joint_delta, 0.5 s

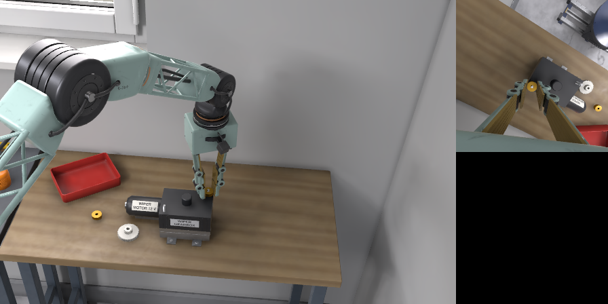R joints 33 55 68 0 57 125, 848 -534 123, 0 0 -100, -37 93 0, 26. Torso joints 143. Camera -290 -601 1237, 76 1 -65, 6 -100 5

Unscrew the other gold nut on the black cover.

R500500500499499039474
